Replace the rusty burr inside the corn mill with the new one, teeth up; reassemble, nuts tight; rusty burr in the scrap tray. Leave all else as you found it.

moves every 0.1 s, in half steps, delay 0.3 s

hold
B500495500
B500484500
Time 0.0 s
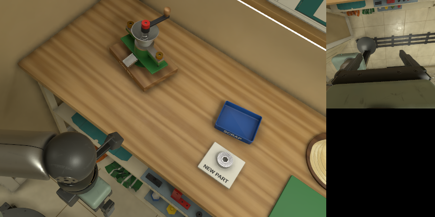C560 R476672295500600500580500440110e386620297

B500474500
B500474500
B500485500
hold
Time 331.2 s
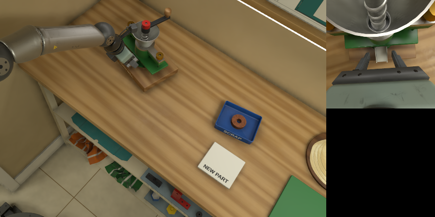C560 R491740443536588529563500422064e413652366

R463440444500474500500
R460440440500474500500
R466450451501478502500
R476466467499484502500
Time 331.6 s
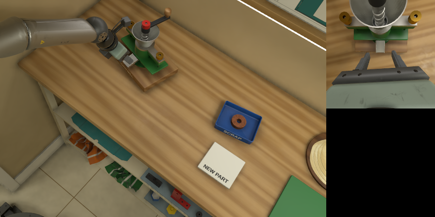C560 R485727434533588534572500431064e410634356

R489484484498492501500
R494494493
R498500499
hold
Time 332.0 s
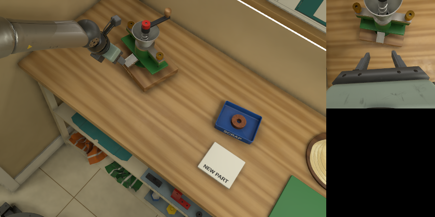C560 R479719426528588538580500441064e409624345

hold
hold
hold
hold
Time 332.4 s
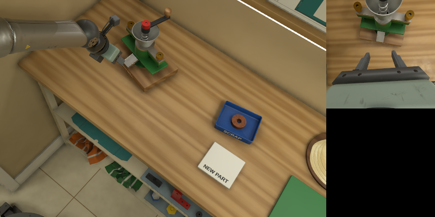C560 R479719426528588537580500440064e409624345

hold
hold
hold
hold
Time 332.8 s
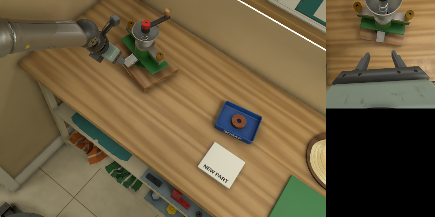C560 R479719426528588537580500440064e409624345

done
